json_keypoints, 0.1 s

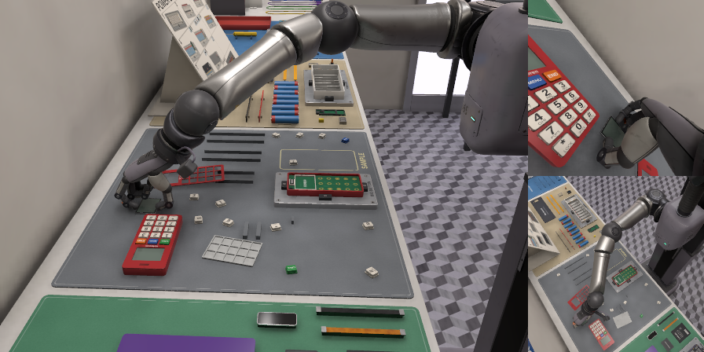R 659 73 0, 0 -1 -100, 100 -1 0, 18, tips 14 18 91, 14 59 92, 5 37 61, -8 34 54. Base. Camera 417 764 473, 5 -86 -50, -100 -6 -1
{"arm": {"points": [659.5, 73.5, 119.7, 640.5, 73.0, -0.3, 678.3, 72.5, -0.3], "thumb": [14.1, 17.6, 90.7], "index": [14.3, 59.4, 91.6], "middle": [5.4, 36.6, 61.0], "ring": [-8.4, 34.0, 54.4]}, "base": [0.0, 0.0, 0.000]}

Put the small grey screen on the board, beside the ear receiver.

{"arm": {"points": [659.3, 73.3, 129.8, 647.8, 72.7, 9.9, 670.6, 72.4, 9.8], "thumb": [14.1, 22.5, 89.7], "index": [14.9, 55.9, 90.2], "middle": [5.4, 36.5, 58.1], "ring": [-8.4, 34.0, 52.0]}}
